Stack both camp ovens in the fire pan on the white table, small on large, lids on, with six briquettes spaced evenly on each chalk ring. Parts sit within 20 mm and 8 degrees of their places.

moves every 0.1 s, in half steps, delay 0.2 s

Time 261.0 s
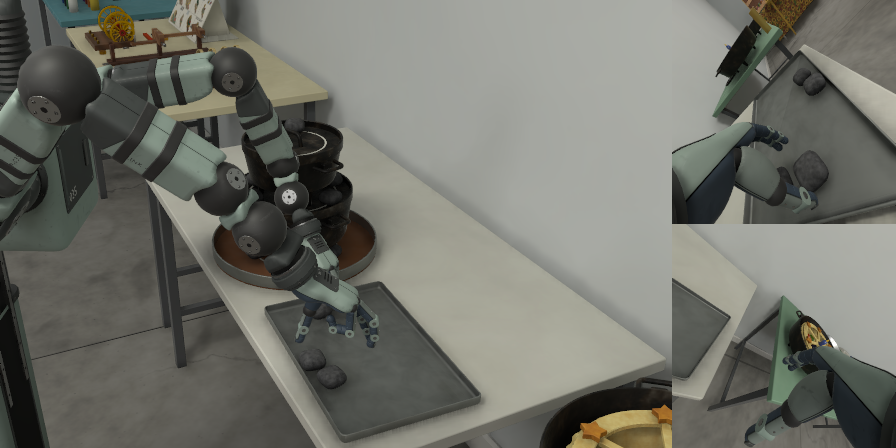C528 R505660475501600500600499499081t512490603i520588605m505589605r491534556e423568467 L494717590499600500433500575068t513501605i520421606m506421606r492466556e454606609

hold
L498512501t500498500i500502500m500503500
L498526501t500494500i500506500m500506500
L496536501t500491500i500509500m500509500
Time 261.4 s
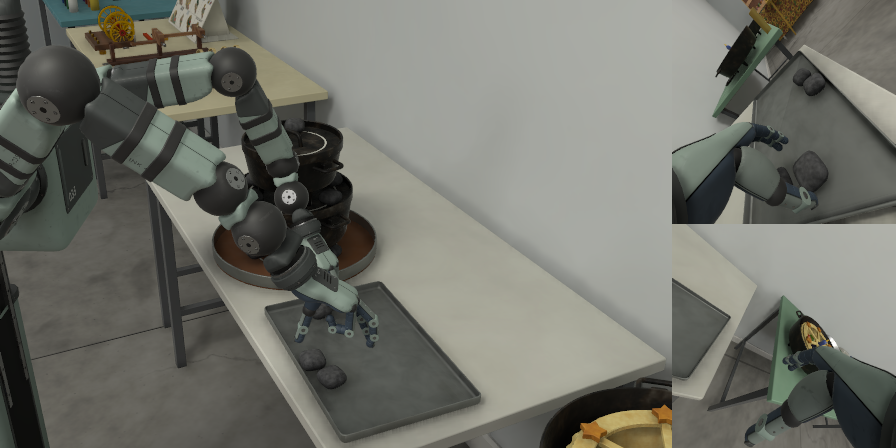C528 R505660475501600500600499499081t512490603i520588605m505589605r491534556e423568467 L494717590499600500434499575068t513501605i520421606m506421606r492466556e454606609

L497536503t500490500i500510500m500511500
L498530501t500490500i500510500m500511500
L498520501t500491500i500504500m500505500
L498510501t500497500i500504500m500504500
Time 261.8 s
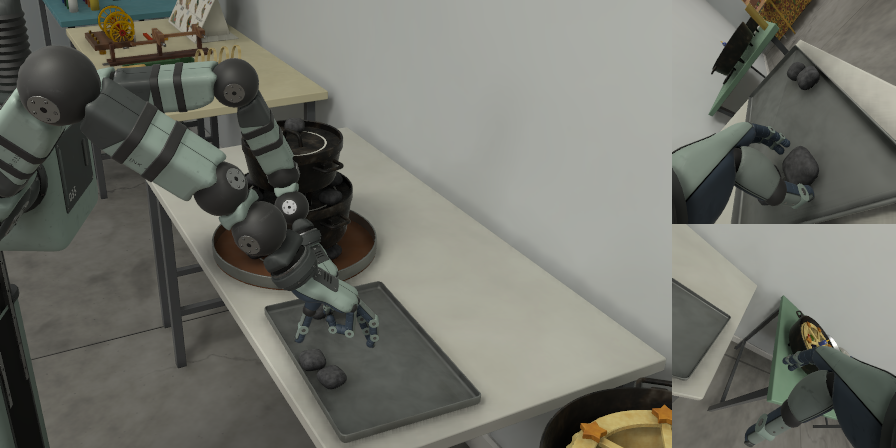C528 R505660475501600500600499499081t512490603i520588605m505589605r491534556e423568467 L494724590499600500434499575052t513493605i520429606m506429606r492466556e454612609

Lm500503499
Lt500491499i499506499m500507498r500500498
Lt501482497i499509498m500510497
Lt501480496i499509498r500500497
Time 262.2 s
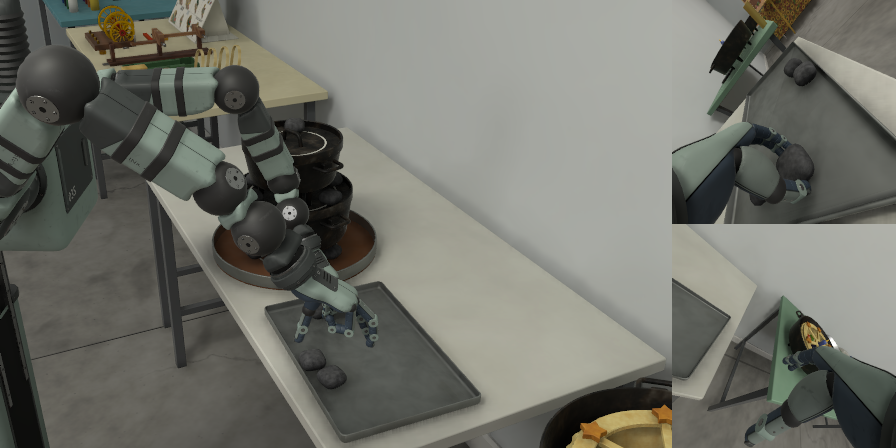C528 R504660475501600500600499499081t512490603i520588605m505589605r491534556e423568467 L494726590500600500434500575042t513489605i520434606m506435606r492466556e455615609

Lt501479495i499510498m499511497
Lt501479496r500500498
L496498501t501480496r500500498
L496478501r500500498
L497452503
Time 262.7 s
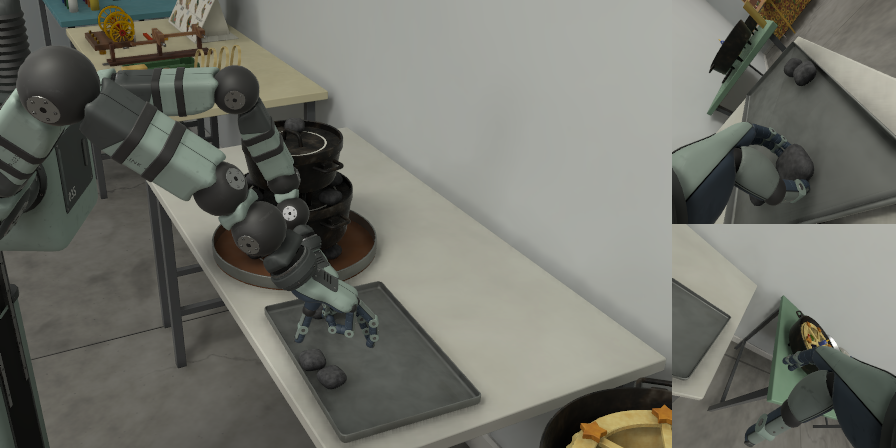C528 R505660475501600500600499499081t512490603i520588605m505589605r491534556e423568467 L494726590500600500433500575039t513488604i520436605m505436605r492466552e455615609

L498420505500502500500m500511498r500500498
L497400508t502480496i499510499m500511498r500500498
L496390512t501482497m500510498
L497390514t501484497i499508499m500509498r500499498
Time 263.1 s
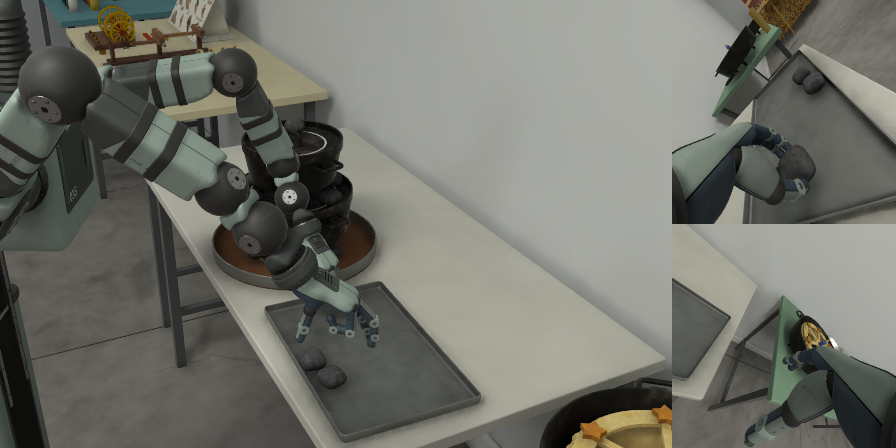C528 R505660475501600500600499499081t512490603i520588605m505589605r491534556e423568467 L494715591499600500434499575038t513487604i520437605m505437605r492466550e454606609

L499390518t501486498i500507499m500508498
L497390520500502500500t500490499i500505499m500506499
L497390525t500492499i500504499m500505499r500499499e460430501
L499394529500502500500t500493499i500503499m500504499
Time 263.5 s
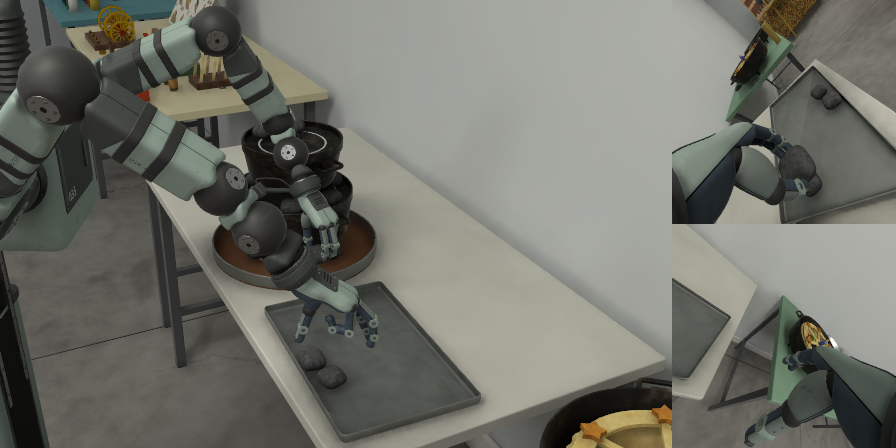C528 R505660475501600500600499499081t512490603i520589605m505589605r491534556e423568467 L494692594500600501434499575038t513487604i520437606m505437606r492465548e447587609

L499398539500504500500r500499501
L497404553t500491499
L496412566498504501500t501487498i499505499m500506498
L498420576498506501500t501485498i499506499m500507498r500500499
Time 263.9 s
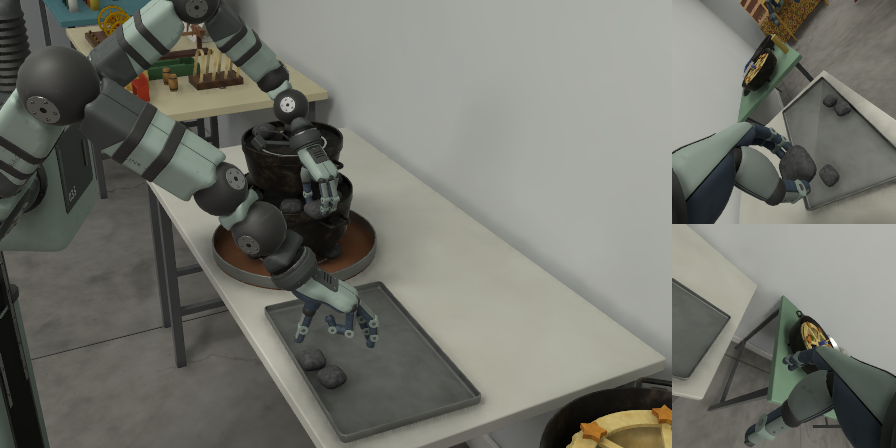C528 R505660475501600500600499499081t512490603i520588605m505589605r491534556e423568467 L494670601500600501436499577039t513488604i520437605m505437606r492464547e438572611

L497430585500506500500t501484498
L497438590500506500500t501485498
L498452596500508500500t501486498
L497466605501508502500t500487498r500499500
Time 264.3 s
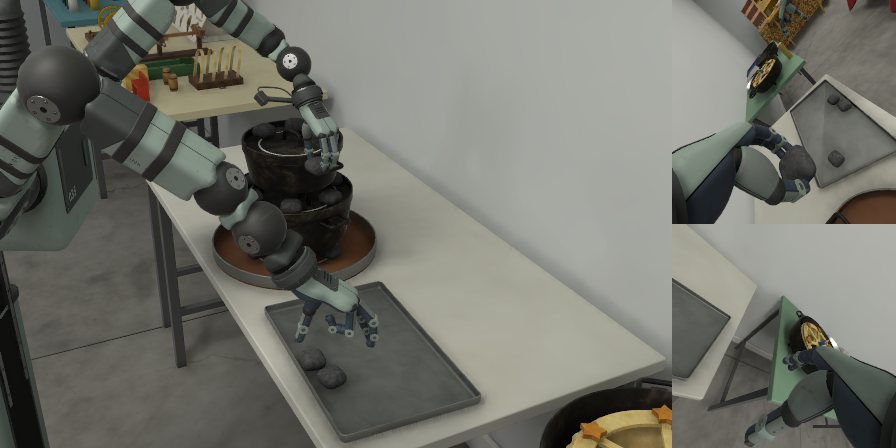C528 R505660475501600500600499499081t512490603i520589605m505589605r491534556e423568467 L495654618500600500438499579038t513488604i520437605m505437605r492464547e430567620

L496480609501508502500t500488499i499505500
L497490611500508500500t500489499m500506499
L498496608499508498500
L498502607500508500500t500490499m500505499
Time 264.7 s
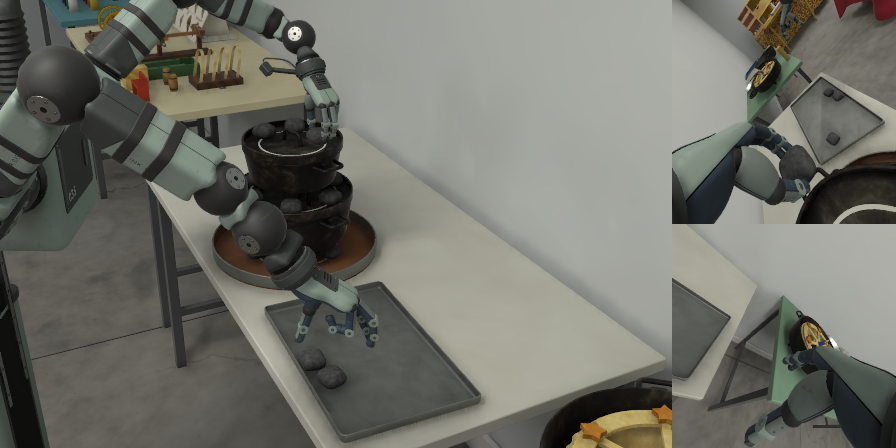C528 R505660475501600500600499499081t512490603i520589605m505589605r491534556e423568467 L495647639499600501443499582038t513488605i520437605m505437605r492464547e427571635

L497512605500508500500t500492499i500504500
L497522600502506499500t500493499i500503499m500504499
L496536581502504499500t500494499i500502499r500501501
L496544555t500495499m500503499r500501502
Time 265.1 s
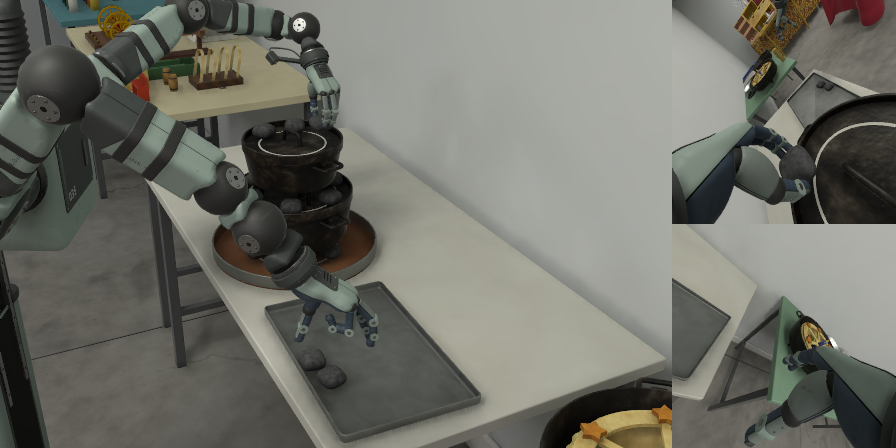C528 R505660475501600500600499499081t512490603i520588605m505589605r491534556e423568467 L495649662499600500448499586039t512488605i520437606m505437606r492463547e425588654

L496542527t501492499m500504499r500501503
L497534510502502499500t501488499i499505500m500506499r500501501
L497518499t501483497i499507499m500508497
Lm500508498r500499498
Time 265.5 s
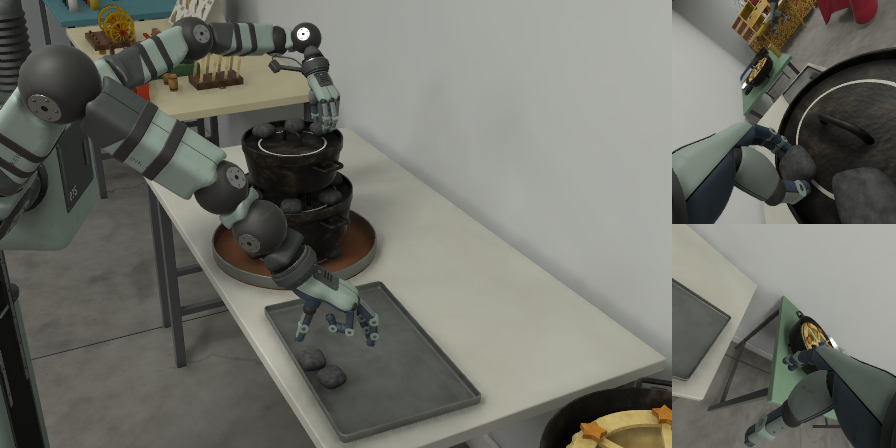C528 R505660475501600500600499499081t512490603i520588605m505589605r491534556e423568467 L495658673499600500450499586039t513488604i520437605m505437606r492465549e425604661

hold
Lt501485498m500507499
Lt500489499i500504500m500505499
Lt500496500i500502500m500502500
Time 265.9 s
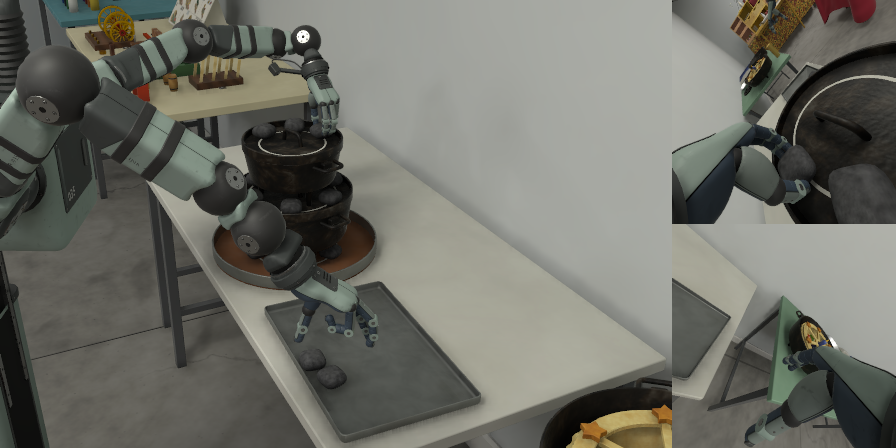C528 R504660475501600500600499499081t512490603i520588605m505589605r491534556e424568467 L495659673499600501450499587038t513488604i520437605m505438605r492464548e426605661

Lt500501500i499500500m500500499r500501501
Li500499500m500499500
Li500499500
Lt500501500i500499500m500499501
L499496496t500502500i500497500m500497500
L500468496500498500500t500506500i500491500m500491500r500500502
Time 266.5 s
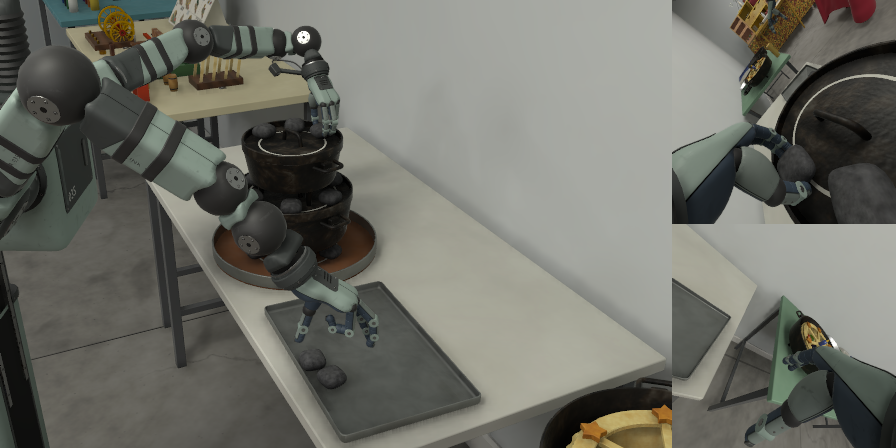C528 R505660475501600500600499499081t512490603i520589605m505589605r491534556e424568467 L495659673499600501450499587042t513490604i520436605m505436605r492465548e426605661

L508440493499494498500t500510500i500488500m500487500r500501504
L530432484501484497500t500510500i500488500m500487500r500501505
L552442475502474499500t500506500m500492500r500501504
L565466468500466500500t500502500r500501503
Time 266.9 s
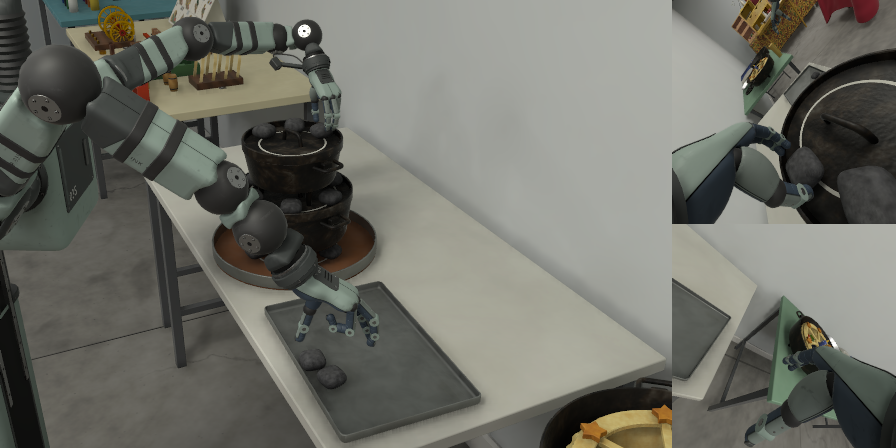C528 R505660475501600500600499499081t512490603i520588605m505589605r491534556e423568467 L496654673499600500449499586055t513496604i520428606m506428605r492465550e425603660

L568488464500462500500
L562502462500460500500
L557504460500460500500r500500501
L549504456500460500500
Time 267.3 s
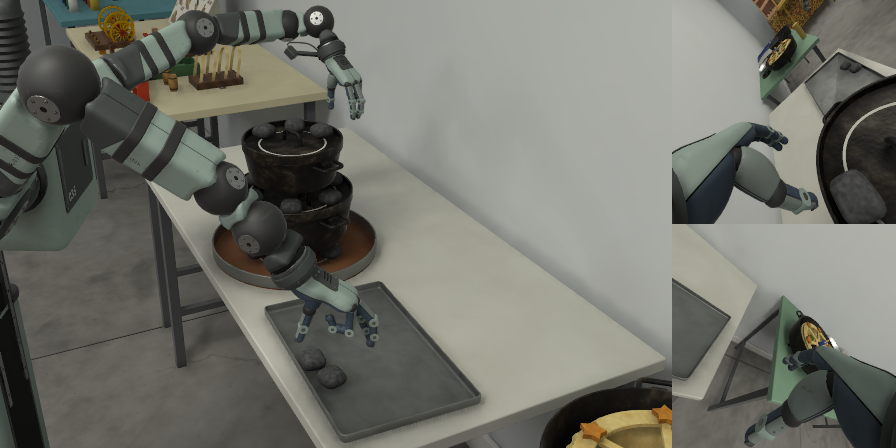C528 R505660475501600500600499499081t512490603i520588605m505589605r491534556e423568467 L509646667499600501431499572069t512501604i520421605m506420605r492467555e430599655

L543502452501462497500
L536506451501462497500
L531512449500460500500
L527518448500460500500
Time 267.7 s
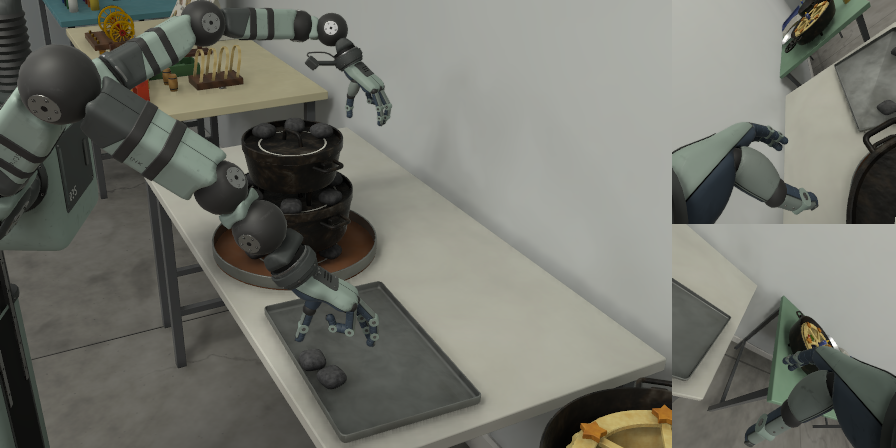C528 R505660475501600500600499499081t512490603i520589605m505589605r491534556e423568467 L520648658499600500413499549068t512501604i520421605m506420605r492467555e435591646

L521524446500462500500
L514528443500462500500
L507528441502460499500
L501528437501460497500
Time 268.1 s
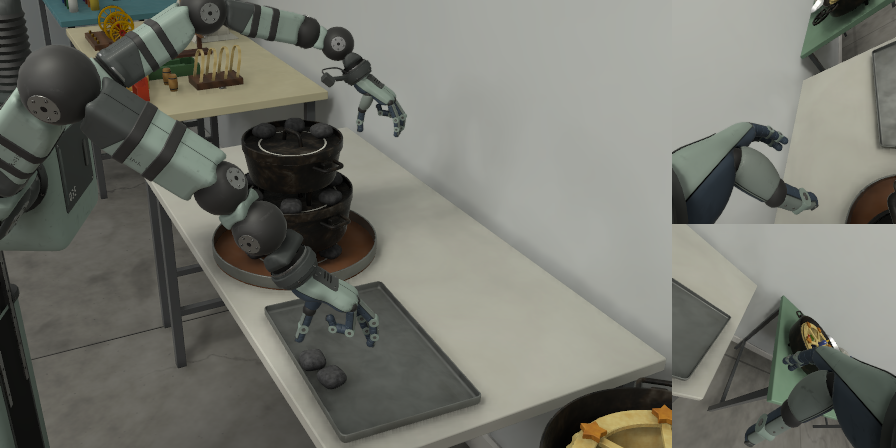C528 R505660475501600500600499499081t512490603i520589605m505589605r491534556e423568467 L527652648499600500403499523068t512501604i520421605m506420605r492467556e438583634

L494530436499462498500
L488530434500462500500
L483530431500462500500
L478530429500462500500
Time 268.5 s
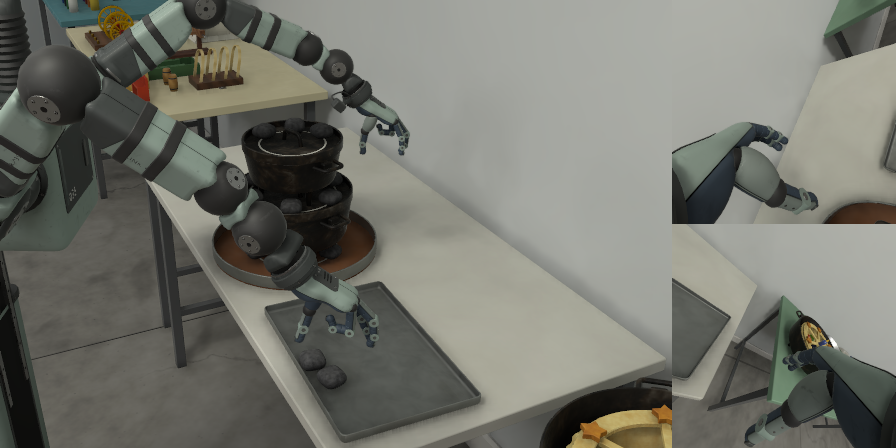C528 R505660475501600500600499499081t512490603i520589605m505589605r491534556e423568467 L527658635500600500400500494068t512501604i520421605m506420605r492467556e439577621

L473530427500460500500
L467534423500460500500
L460540421500462500500
L453550422500462500500
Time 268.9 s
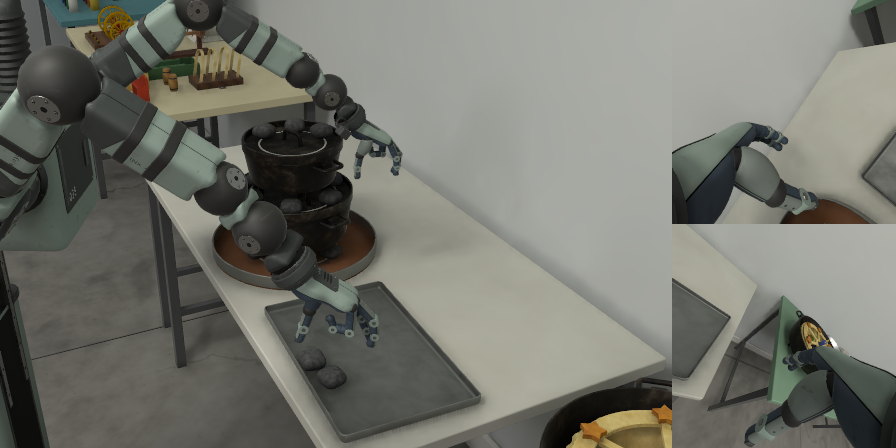C528 R505660475501600500600499499081t512490603i520588605m505589605r491534556e423568467 L523665620500600500406500466068t512501604i520421605m506420605r492467556e440575607

L452560422500464500500
L457576435498470501500
L467590451498476501500
L480602471500484500500
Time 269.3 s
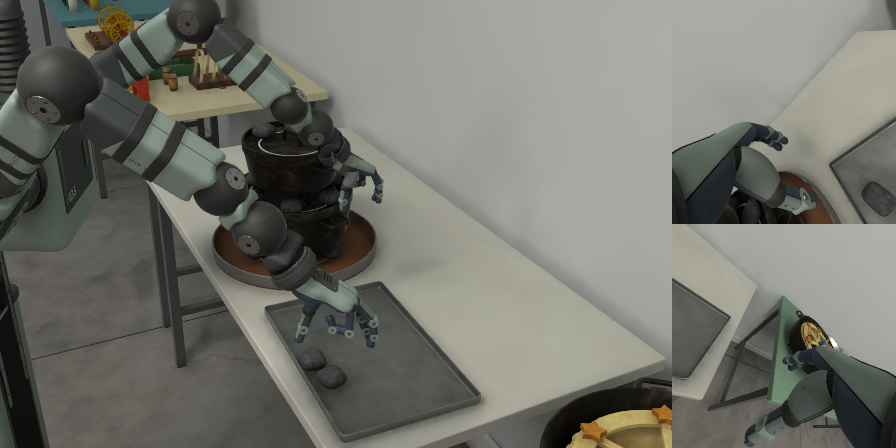C528 R505660475501600500600499499081t512490603i520588605m505589605r491534556e423568467 L514675604500600501419500442068t512501604i520421605m506420605r492467556e441578592

L488610486500492500500e539588495
L494610496e537594507
L496606501
L496588501
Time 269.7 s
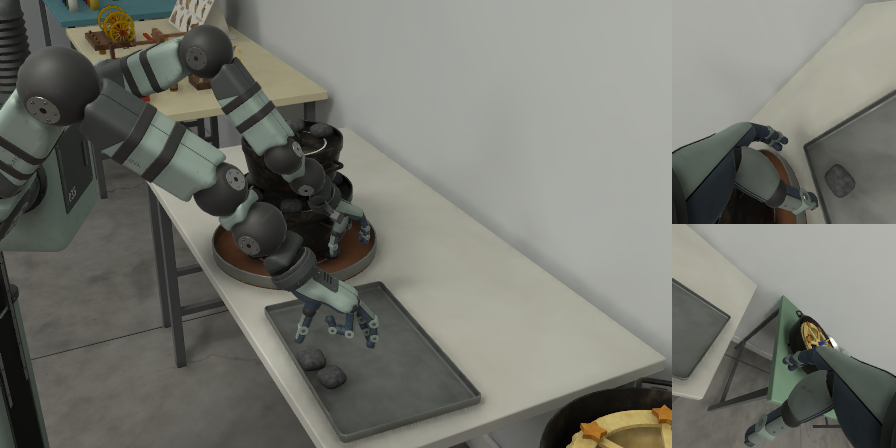C528 R505660475501600500600499499081t512490603i520588605m505589605r491534556e423568467 L509696596500600500426500432068t512501604i520421605m506420605r492467556e447592586

L496566501
L498536501
hold
hold
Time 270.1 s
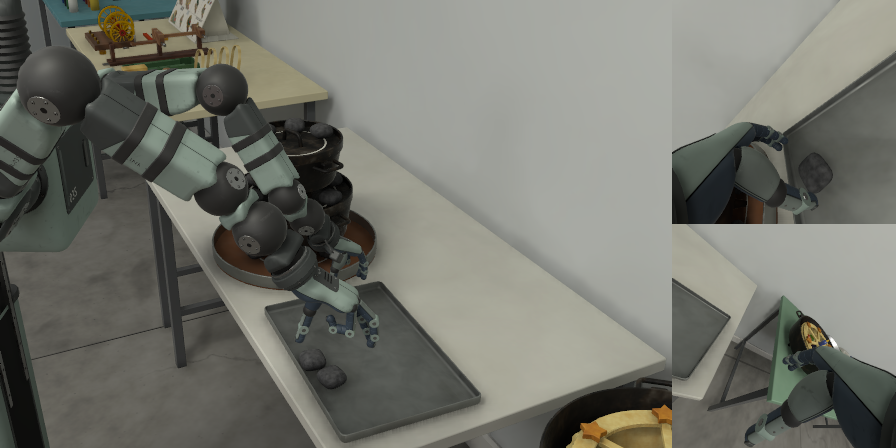C528 R505660475501600500600499499081t512490603i520588605m505589605r491534556e423568467 L509715596499600500427500432068t512501604i520421605m506420605r492467556e452609586

hold
hold
hold
L497498503
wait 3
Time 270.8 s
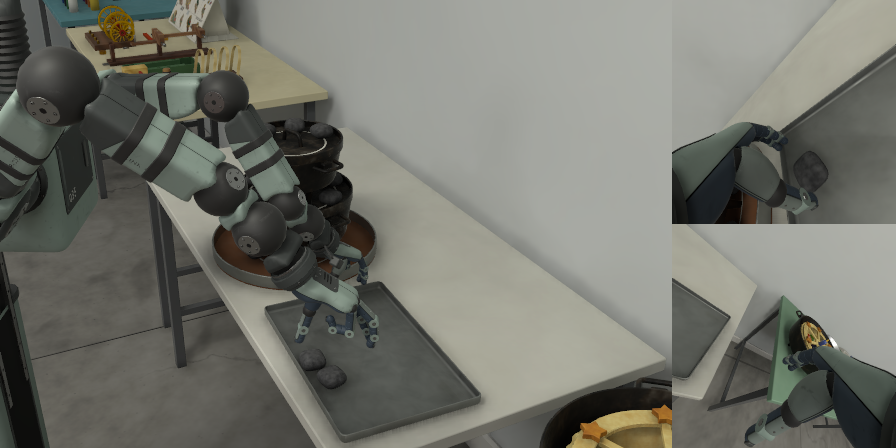C528 R505660475501600500600499499081t512490603i520588605m505589605r491534556e423568467 L509717596500600500427500432068t512501604i520421605m506420605r492467556e452610586

L499512503t500496500i500503500m500503500
L498526505t500493500i500506500m500507500
L498536505500502500500t500490500i500509500m500510500
L499536503t500489500i500511500m500511500
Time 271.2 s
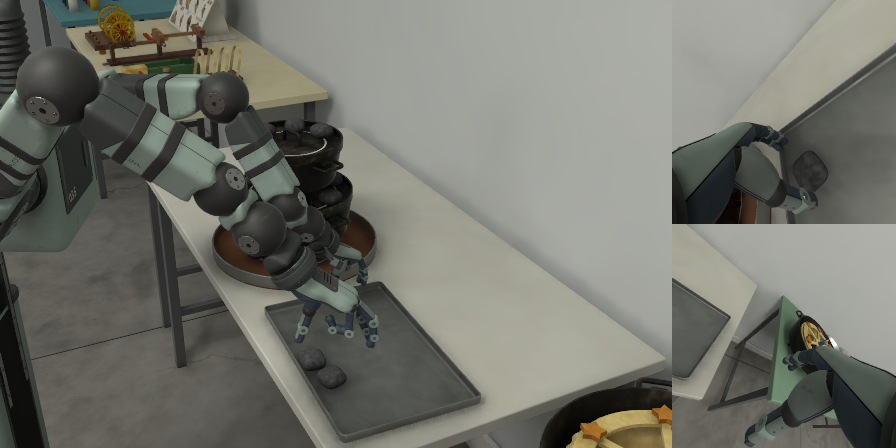C528 R505660475501600500600499499081t512490603i520589605m505589605r491534556e423568467 L509719596500600500427500432065t513500604i520422605m506422605r492467556e452611586

L498530501t500493500i500507500
L498520501t500495500i500502500m500502500r500500499
Lt500501500i500501500m500501500r500499500
L496502501i500504500m500504500
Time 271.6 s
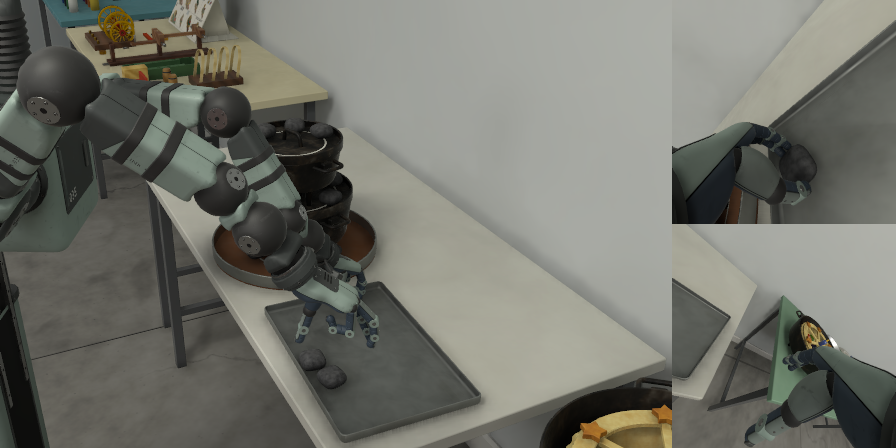C528 R505660475501600500600499499081t512490603i520589605m505589605r491534556e423568467 L509726596500600500426500433044t513489604i520433606m506433605r492467556e453618586

Lt500495500i500503500
Lt501486498i500506499m500507498r500500498
Lt501478496i499509498m499508497
Lm499508497
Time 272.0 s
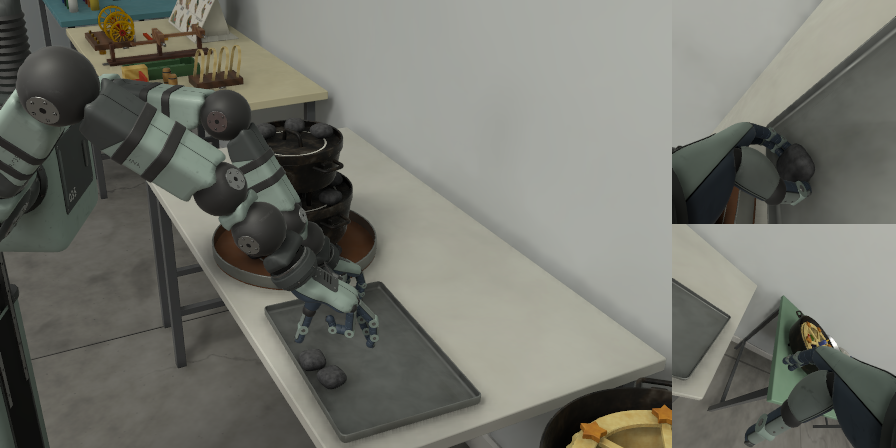C528 R505660475501600500600499499081t512490603i520588605m505589605r491534556e423568467 L509726596500600500426500433042t513489605i520435606m506435606r492466555e453619586

L499500503t501479496i499511499m499511498r500500498
L499496503r500500498
L499474503r500500498
L499448503i499510498m500510497r500500498
L499418503t502481496i499509498m500509497r500500498
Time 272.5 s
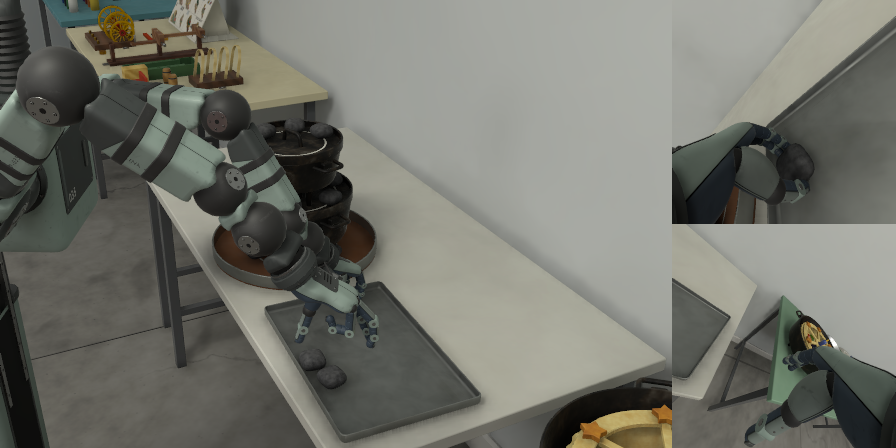C528 R505660475501600500600499499081t512490603i520588605m505589605r491534556e423568467 L509726596500600500426500433039t512487604i520436606m505436605r492466552e453619586

L496398501t501483497i499508498m500508497r500500498
L498386501t501484498i500507499m500507498r500500498
L497386503t501483497i500508499m500508498r500500498
L499386507500504500500t501481497i500509499m500509498r500499498
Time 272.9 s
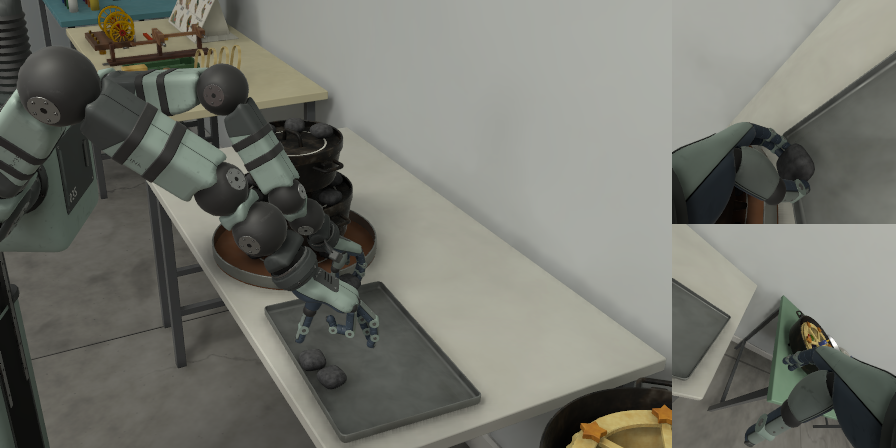C528 R505660475501600500600499499081t512490603i520589605m505589605r491534556e423568467 L509711596500600500426500433040t513488604i519436605m505436605r492466550e451605586

L499388513500508500500t501481496
L500390526500516500500
L499396539500524500500t501482497r499499499
L499410550498532501500
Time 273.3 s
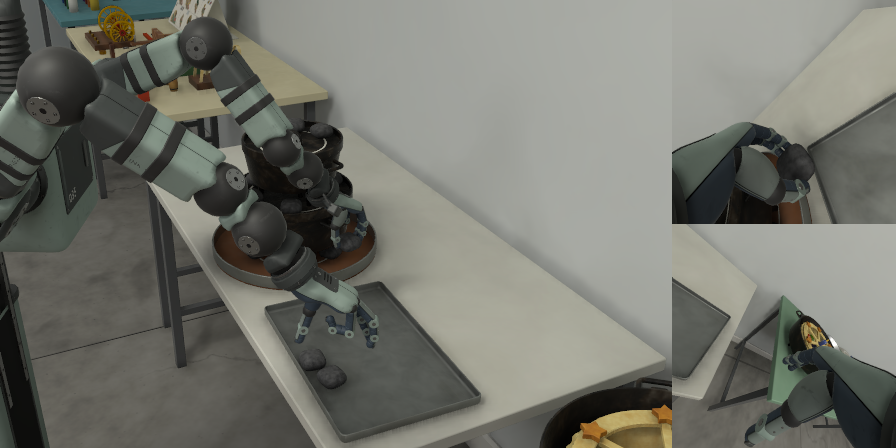C528 R505660475501600500600499499081t512490603i520589605m505589605r491534556e423568467 L509687598500600500424500435040t512488605i520436606m505436605r492465548e445585589

L497426557500536500500t501484498i499508499m500508498
L495436558500538500500t501485498
L491440558501540502500i499507499m500507498
L487444555501540502500
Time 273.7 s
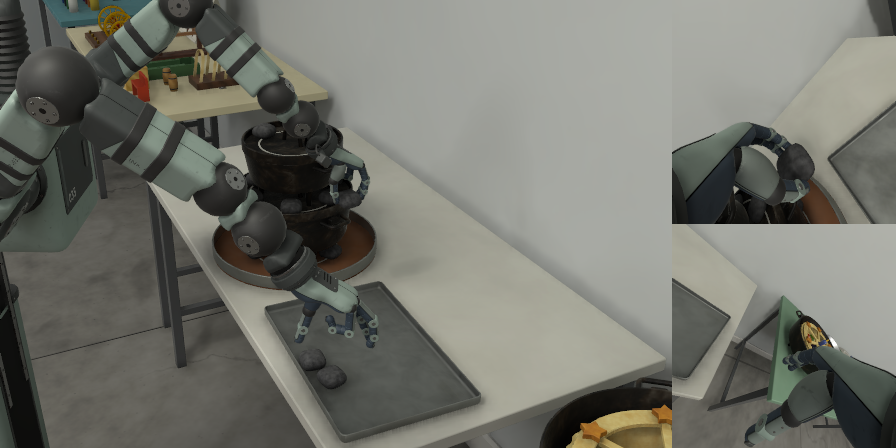C528 R505660475501600500600499499081t512490603i520588605m505589605r491534556e423568467 L510668607500600500412500452040t512488605i520436606m505435605r491464547e436570600

L483446554500540500500t501485498
L478450552500538500500
L475454551500538500500
L472462548500540500500
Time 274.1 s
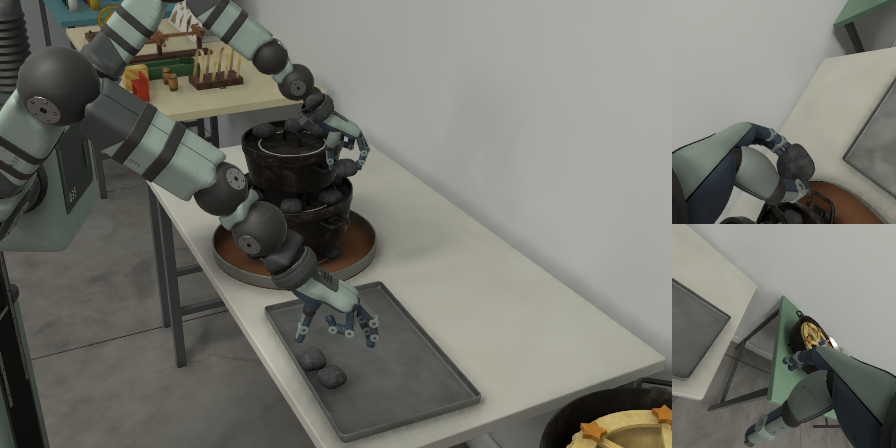C528 R505660475501600500600499499081t512490603i520589605m505589605r491534556e423568467 L508656619500600500402500479040t512488605i520436606m506435605r491464547e427563614

L469470547500540500500
L464478545500540500500
L460484544500540500500
L456490541500538500500
